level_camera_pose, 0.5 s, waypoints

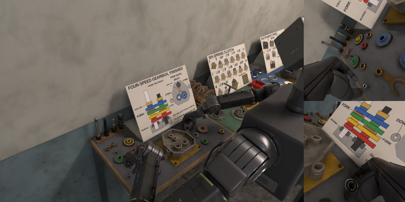R 219 811 915, -13 97 -21, -85 0 52, 18, tips 12 18 105, 13 61 105, 5 37 62, -8 34 55, -18 33 50. L -61 765 596, -21 97 -12, 49 0 -87, 9, tips 12 -24 105, 13 -54 105, 5 -37 62, -8 -34 56, -18 -33 50. Base. Camera 825, 2 57 82, 100 -3 0
R555703479487597479415500552018t500500500i500500500m500500500r500500500l500500500 L485691399479597488549500413009t500500500i500500500m500500500r500500500l500500500 B500500500

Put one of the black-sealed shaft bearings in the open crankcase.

R555702478487597479415500552001t501517496i502484496m500500496r500500497l501500498 L485691399479597488550500413008m499500500
